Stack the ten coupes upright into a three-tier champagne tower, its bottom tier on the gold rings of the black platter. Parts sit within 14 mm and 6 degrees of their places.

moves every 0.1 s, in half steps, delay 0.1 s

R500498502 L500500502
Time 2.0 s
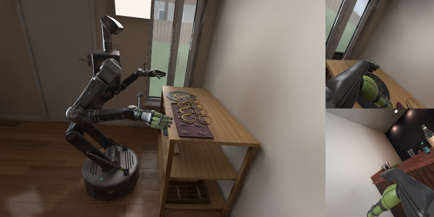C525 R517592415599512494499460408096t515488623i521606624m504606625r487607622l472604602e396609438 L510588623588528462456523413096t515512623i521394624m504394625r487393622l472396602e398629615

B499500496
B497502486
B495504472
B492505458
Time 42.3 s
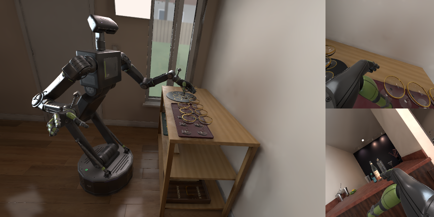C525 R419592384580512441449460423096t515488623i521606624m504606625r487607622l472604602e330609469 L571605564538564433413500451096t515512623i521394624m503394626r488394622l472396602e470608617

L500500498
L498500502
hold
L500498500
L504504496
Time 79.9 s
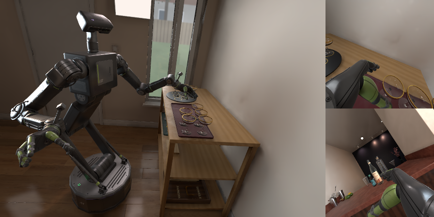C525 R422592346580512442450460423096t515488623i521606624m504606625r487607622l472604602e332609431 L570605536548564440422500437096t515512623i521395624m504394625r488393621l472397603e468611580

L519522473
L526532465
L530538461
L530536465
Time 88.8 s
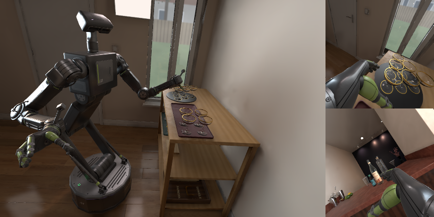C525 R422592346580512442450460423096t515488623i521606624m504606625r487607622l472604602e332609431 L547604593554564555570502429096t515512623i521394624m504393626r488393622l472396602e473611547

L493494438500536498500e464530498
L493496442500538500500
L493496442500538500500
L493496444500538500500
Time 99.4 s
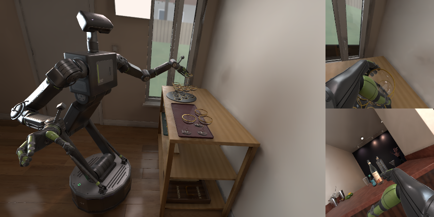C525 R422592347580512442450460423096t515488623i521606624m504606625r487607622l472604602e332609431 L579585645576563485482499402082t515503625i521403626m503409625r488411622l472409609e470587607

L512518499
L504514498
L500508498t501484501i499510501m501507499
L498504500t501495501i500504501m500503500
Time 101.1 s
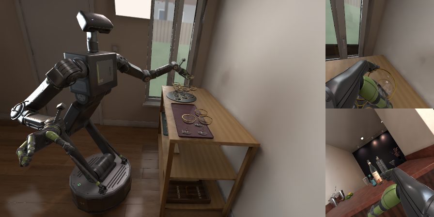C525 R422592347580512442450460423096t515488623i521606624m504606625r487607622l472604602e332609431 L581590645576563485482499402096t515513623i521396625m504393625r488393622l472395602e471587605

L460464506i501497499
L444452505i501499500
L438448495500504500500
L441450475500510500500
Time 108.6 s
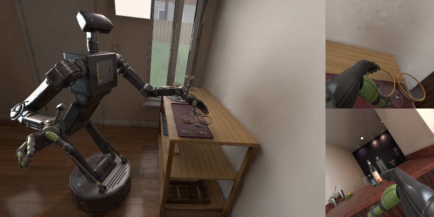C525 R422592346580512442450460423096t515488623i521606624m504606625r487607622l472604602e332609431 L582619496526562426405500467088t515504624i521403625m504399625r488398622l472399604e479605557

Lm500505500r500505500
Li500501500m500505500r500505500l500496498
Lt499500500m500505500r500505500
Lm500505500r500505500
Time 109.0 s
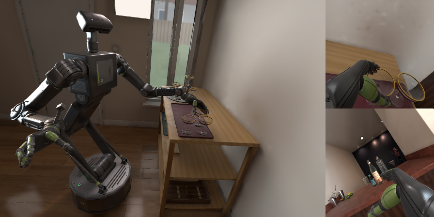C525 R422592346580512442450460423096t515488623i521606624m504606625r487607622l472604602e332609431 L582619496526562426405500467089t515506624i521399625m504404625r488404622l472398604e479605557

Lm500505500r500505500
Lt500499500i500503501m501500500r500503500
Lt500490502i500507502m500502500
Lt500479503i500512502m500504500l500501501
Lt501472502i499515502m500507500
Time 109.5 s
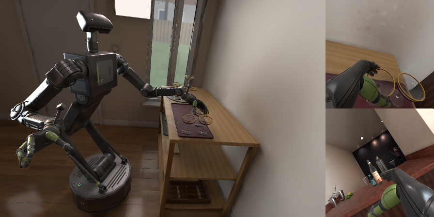C525 R422592346580512442450460423096t515488623i521606624m504606625r487607622l472604602e332609431 L582619496526562426405500467087t515506624i521401625m504408625r488410622l472395602e479605557

Lt500475502
L500498504i499515501m501509499l500502501
L498492508t501480501m501510499
L499480512500498502500m501511499l500502501
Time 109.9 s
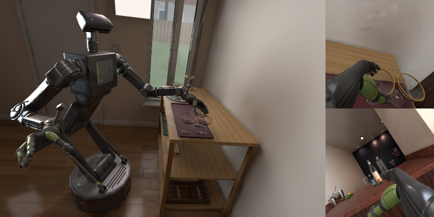C525 R422592346580512442450460423096t515488623i521606624m504606625r487607622l472604602e332609431 L582619496526562426405501467079t515500626i522403626m503407626r488410622l472398604e479605557

L497462518500496500500l500502501
L495446526500496498500l500502501
L490440542500492500500
L485436561498486500500m501509499l500502501e498500538
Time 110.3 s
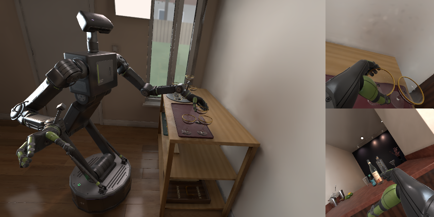C525 R422592346580512442450460423096t515488623i521606624m504606625r487607622l472604602e332609431 L582613499527563427406500465080t515500625i522403625m503408626r488410622l472403606e479605559

L480442579500480500500
L476448589500478500500
L474454595500476500500
L472460597500474500500
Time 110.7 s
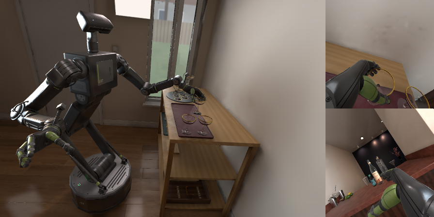C525 R422592346580512442450460423096t515488623i521606624m504606625r487607622l472604602e332609431 L578601515537563431412500453080t515500625i522402625m504408626r488410622l472405607e478606568

L472464599500470500500
L474468599500468500500
L474472599500468500500e482502539
L475472601500466500500e484500537
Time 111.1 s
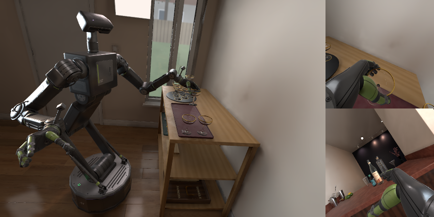C525 R422592346580512442450460423096t515488623i521606624m504606625r487607622l472604602e332609431 L573593537551562441424500435080t515500625i522402625m504408626r488410622l472405607e473608576

L475474601500466500500e485500533
L474478599500466500500e487500529
L474478599500464500500e487498527
L474480599500464500500t503480501i498516502l500501501e489496527
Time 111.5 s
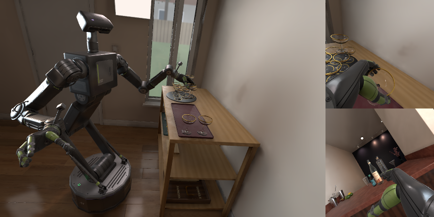C525 R422592346580512442450460423096t515488623i521606624m504606625r487607622l472604602e332609431 L569588556563562454441500420080t515500625i522402625m504408626r488410622l472405607e470608583

L477482601500464500500e489494527
L477486601500466502500
L477484601500468500500t501480501l500503501
L479488601500468500500
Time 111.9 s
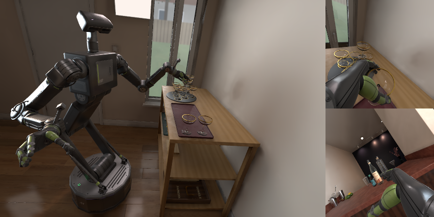C525 R422592347580512442450460423096t515488623i521606624m504606625r487607622l472604602e332609431 L564584581574562474467500406080t516500625i521403625m503408626r488410622l472406607e467607589

L479490601500468500500
L481492601500470500500e489488531
L481496601500472502500e488488535
L481498601500476502500e485490531
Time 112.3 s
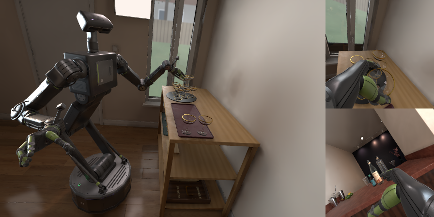C525 R422592347580512442450460423096t515488623i521606624m504606625r487607622l472604602e332609431 L560582604578562491489500401080t516500625i521403625m503408626r488410622l472409608e465605595

L484502595500480500500e485494525
L488506585502484500500e485494521
L493508558502488500500e489498515
L496504536t500480501
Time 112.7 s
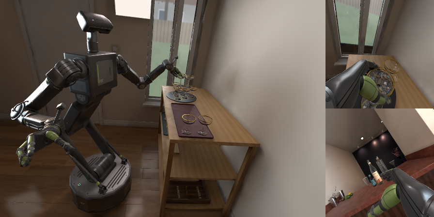C525 R422592347580512442450460423096t515488623i521606624m504606625r487607622l472604602e332609431 L556583625578563503504500400080t516500625i521403625m503408626r488410622l472409608e462603600

L497504514500496500500
L498498502
hold
hold
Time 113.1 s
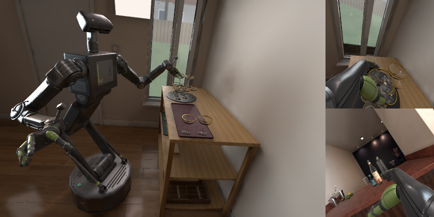C525 R422592347580512442450460423096t515488623i521606624m504606625r487607622l472604602e332609431 L556584630578562506508500400080t515500625i521403625m503408626r488410622l472409608e461603602

hold
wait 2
L500498496
hold
hold
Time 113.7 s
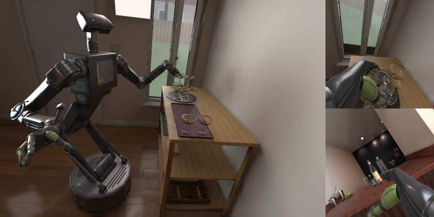C525 R422592347580512442450460423096t515488623i521606624m504606625r487607622l472604602e332609431 L556584630578562506508500400080t515501625i521403625m503408626r488410622l472409608e461603601

hold
L506500500
L512502501500500502500
L520506505502500506500
L526508507504500510500
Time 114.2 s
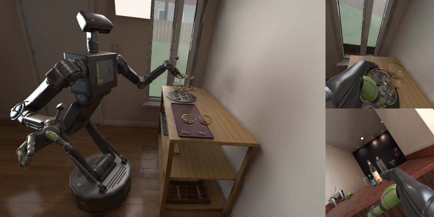C525 R422592347580512442450460423096t515488623i521606624m504606625r487607622l472604602e332609431 L558585630577563506508500400080t515500625i521403625m503408626r488410622l472409608e462603601

L522512505
L512514503502500504500
L504512500
L500508500t500485501i499511501m501507499
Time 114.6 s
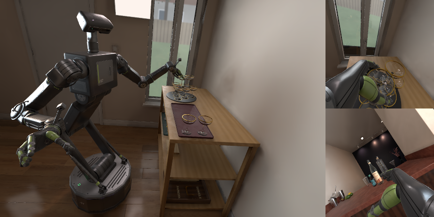C525 R422592347580512442450460423096t515488623i521606624m504606625r487607622l472604602e332609431 L562589632574567508508503400080t515501625i521403625m503408626r488410622l472409608e465601601

L498506498t500495501i500504501m500502500
Lt500501500i500499500m500499500r500499500l500499500
L500502498t500503500i500497500m500496500r500496500l500498499
Lt500504500i499496500m500495500r500494500l500495498
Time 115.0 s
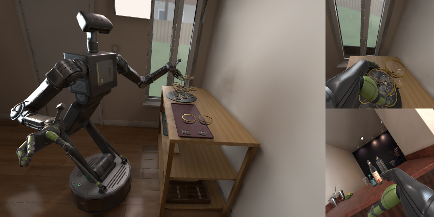C525 R422592347580512442450460423096t515488623i521606624m504606625r487607622l472604602e332609431 L561589632574567508508503400084t515503625i522401625m503407626r488410622l472408608e464601600

Lt500508499i499496500m500486500r500488500l501490495
Lt500509498i499497500m501488500r500490500
Lt499507497i499496498m501492499r500492500l500492496
Lt499504499r500494500l499494497
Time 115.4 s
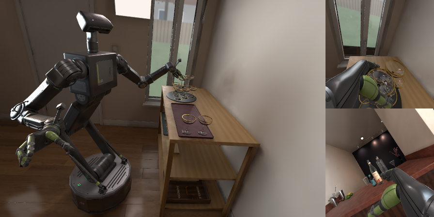C525 R422592347580512442450460423096t515488623i521606624m504606625r487607622l472604602e332609431 L561590632574567508508503400096t515512623i522394624m504394626r488398622l473400605e465601600

Lt499500500
Lt500499501
hold
hold
L490490498
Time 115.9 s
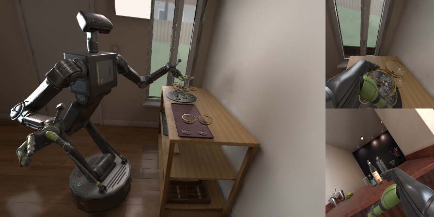C525 R422592347580512442450460423096t515488623i521606624m504606625r487607622l472604602e332609431 L562590632574567508508503400096t515513623i521395624m504393625r488393622l472395602e464602600

L478478497
L458460494
L443448489500502500500i500497499e481496521
L439448471500506500500i501498499e479498519
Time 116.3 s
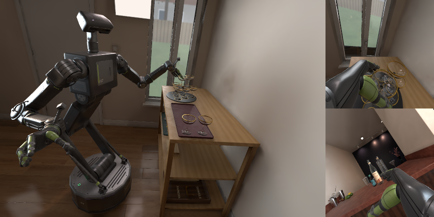C525 R422592347580512442450460423096t515488623i521606624m504606625r487607622l472604602e332609431 L557586631574567508508503400096t515513623i520396625m504393625r488393622l472395602e463602601

L444456450500510500500
L457474424498514500500
L470488403498518500500
L479500393500520500500e501518480
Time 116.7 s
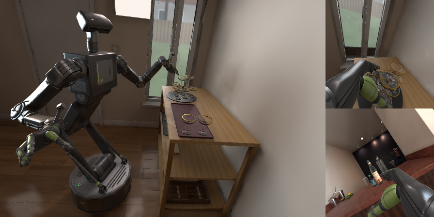C525 R422592347580512442450460423096t515488623i521606624m504606625r487607622l472604602e332609431 L545577621575566503502502400096t515513623i521398625m504393625r488393622l472395602e460603603

L487508388500520500500e503518478
L493514390498522500500e505520472
L495514392498524498500e507520468
L497518392498524498500e505520468
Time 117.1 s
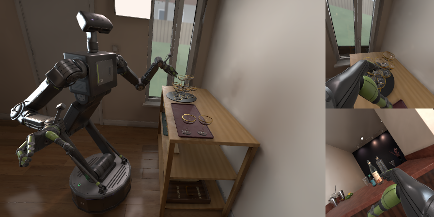C525 R422592347580512442450460423096t515488623i521606624m504606625r487607622l472604602e332609431 L541578597575566491487502401096t515513623i521398626m504393625r488393622l472395602e460607598

L501520392498524500500e507518468
L503522394498526500500
L503522394498526498500
L503524396498526498500
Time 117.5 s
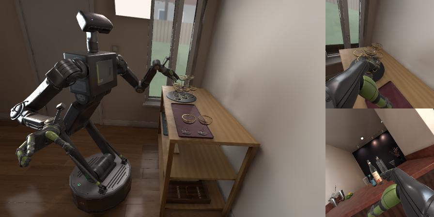C525 R422592347580512442450460423096t515488623i521606624m504606625r487607622l472604602e332609431 L541583574572565478469501405096t515513623i521398626m504393625r488393622l472395602e461611590

L503524396498526500500e504514464
L505524396498524500500e504512464
L505526396498524498500e504514460
L507526396498524498500e504514458
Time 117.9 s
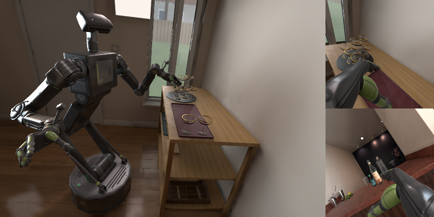C525 R422592346580512442450460423096t515488623i521606624m504606625r487607622l472604602e332609431 L541587553568565465454500411096t515513623i521398626m504393625r488393622l472395602e462615582

L507526398498522500500e504512458
L505526398498522500500e504508456
L505528398498522498500e504508454
L507526398498520498500e506506452
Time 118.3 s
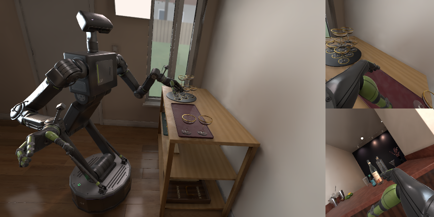C525 R422592346580512442450460423096t515488623i521606624m504606625r487607622l472604602e332609431 L542593530561564454440500420096t515513623i521398626m504393625r488393622l472395602e463617572

L507526396498518500500e506504450
L507526396498516500500e506500448
L505528398500514498500e506500446
L506526404500512498500e514492459
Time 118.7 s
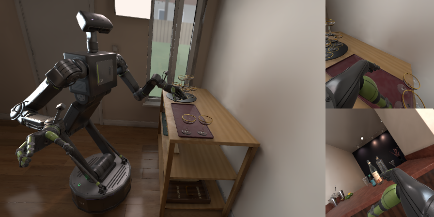C525 R422592346580512442450460423096t515488623i521606624m504606625r487607622l472604602e332609431 L544600503554563444428499431096t515513623i521398626m504393625r488393622l472395602e465618561

L504522416498510500500e523484473
L503514440498508500500e523480487
L502510464e522482499
L501504486e514488503
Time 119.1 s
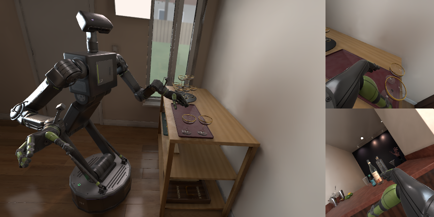C525 R422592346580512442450460423096t515488623i521606624m504606625r487607622l472604602e332609431 L544605484550562440423500436096t515513623i521398626m504393625r488393622l472395602e469615554

hold
hold
hold
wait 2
L500500506
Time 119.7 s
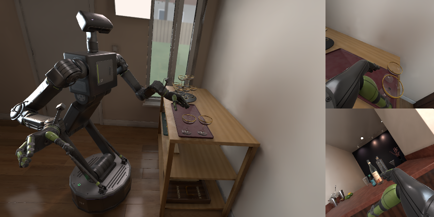C525 R422592346580512442450460423096t515488623i521606624m504606625r487607622l472604602e332609431 L544605482549562439423500437096t515513623i521398626m504393625r488393622l472395602e470614555

hold
hold
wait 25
L504502496
L509508488
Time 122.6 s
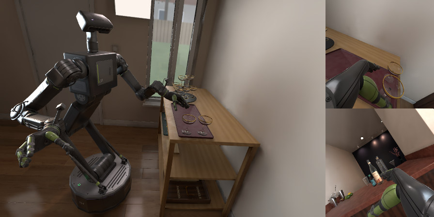C525 R422592346580512442450460423096t515488623i521606624m504606625r487607622l472604602e332609431 L545606483549562439423500437096t515513623i521398626m504393625r488393622l472395602e470614555

L519520475e516486493
L528530465e522480491
L533534467
L529534467
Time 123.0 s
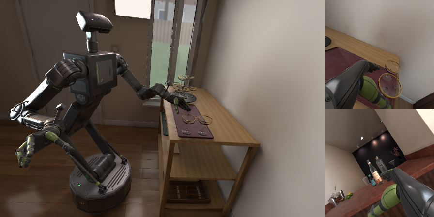C525 R422592346580512442450460423096t515488623i521606624m504606625r487607622l472604602e332609431 L548610478549562439423500437096t515513623i521398626m504393625r488393622l472395602e473611553

L523530471
L519522477
L513516485
L510510492t500490502i500502500m500506500r500505500l500504502
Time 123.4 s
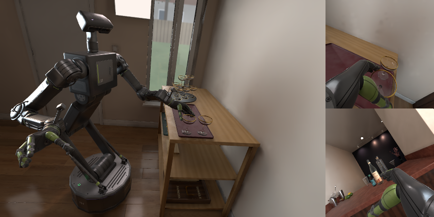C525 R422592346580512442450460423096t515488623i521606624m504606625r487607622l472604602e332609431 L554617471549562439423500437096t515513623i521398626m504393625r488393622l472395602e473610547

L504506496i500498499
L502504498t500491501m500506500
Lt500499500m500506500r500504500
Lt500501500m500506500r500504500
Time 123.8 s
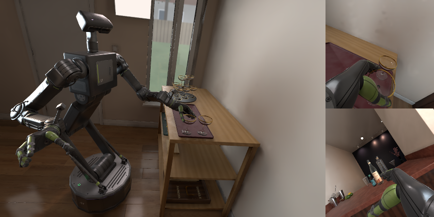C525 R422592346580512442450460423096t515488623i521606624m504606625r487607622l472604602e332609431 L555618469550562439423500437091t515505624i522399626m504399625r488398622l472399604e474610545

Lm500506500r500504500
L498504500m500506500r500504500l500496498
Lm500505500r500504500
Lm500505500r500504500
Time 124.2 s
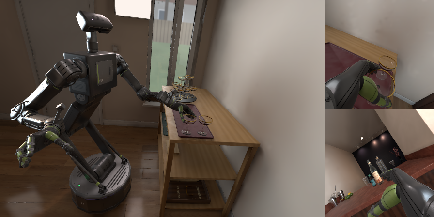C525 R422592346580512442450460423096t515488623i521606624m504606625r487607622l472604602e332609431 L555618469550562439423500437089t515506624i522399626m504405625r488402622l472399604e474610545

Lt500495501i499500500m500501500r500503500
Lt500485502i499505501m500503500l500501500
Lt500475502i499510502m500506500l500501501
Lt500474502i499511503m500508500
Lt501475501m500509499
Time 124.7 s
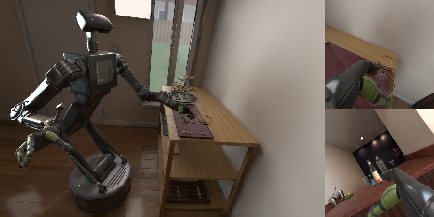C525 R422592346580512442450460423096t515488623i521606624m504606625r487607622l472604602e332609431 L555618469550562439423500437084t515503625i522400626m504407625r488407622l472396602e474610545

hold
Li498511502
L498496504m501510500
L494486506
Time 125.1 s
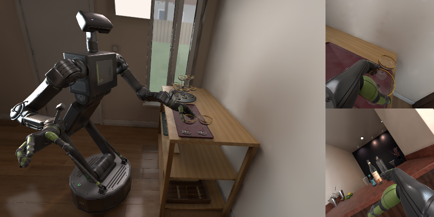C525 R422592346580512442450460423096t515488623i521606624m504606625r487607622l472604602e332609431 L555618469550562439423500437082t516501625i522400626m504407625r488407622l472396603e474610545

L488466507
L480448509e510490508
L473432523
L468422539
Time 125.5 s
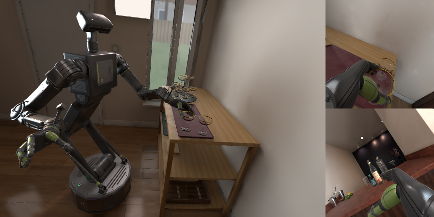C525 R422592346580512442450460423096t515488623i521606624m504606625r487607622l472604602e332609431 L552611470549562439423500437082t515501625i521400626m504407625r488407622l472396603e474609546

L467422558500498500500e518488539
L465426572e518486549
L466434584500498500500t500478500m501511499e510490554
L466440590500496500500e505494556
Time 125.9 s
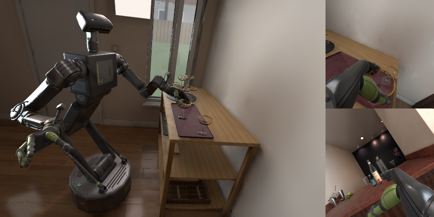C525 R422592346580512442450460423096t515488623i521606624m504606625r487607622l472604602e332609431 L545595483550562440423500436082t515501625i521400626m504407625r488407622l472396603e477607554

L468448594500496500500e503494558
L470454597500496502500e499494562
L473458601500494500500e495488568
L475460603500494500500e494482578
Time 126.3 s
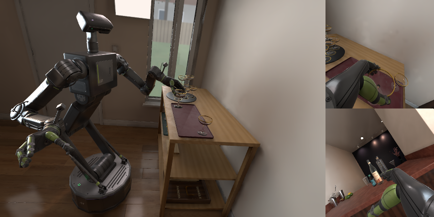C525 R422592346580512442450460423096t515488623i521606624m504606625r487607622l472604602e332609431 L539584503552562441426499433082t515501625i521401626m504407625r488407622l472396603e478606566

L475466605500494500500e490482583
L477468605e482486579
L479472605502496500500e471488577
L479474605502496500500e464486580
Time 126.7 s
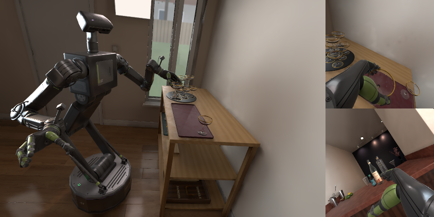C525 R422592346580512442450460423096t515488623i521606624m504606625r487607622l472604602e332609431 L534577525554562443428499431082t515501625i521401626m504407625r488407622l472396603e475603584

L481478605500494500500e456486580
L483480607
L485482607500496500500
L485484607
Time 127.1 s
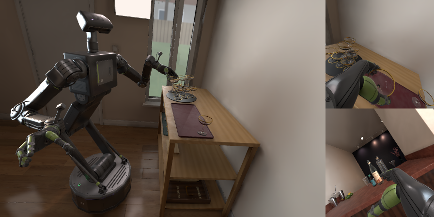C525 R422592347580512442450460423096t515488623i521606624m504606625r487607622l472604602e332609431 L530573548556562445430499428082t515501625i521401626m504407625r488407622l472396603e465600601

L489486607
L491488609500498500500
L493490608
L493492608
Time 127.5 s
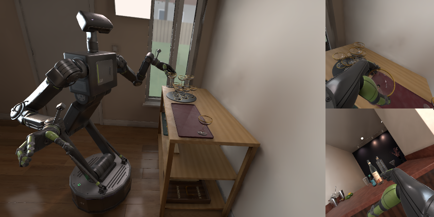C525 R422592347580512442450460423096t515488623i521606624m504606625r487607622l472604602e332609431 L527570572556562446431499428082t515501625i521401626m504407625r488407622l472396603e451601611

L495494608
L497496608
L501498608
L503500608502500500500
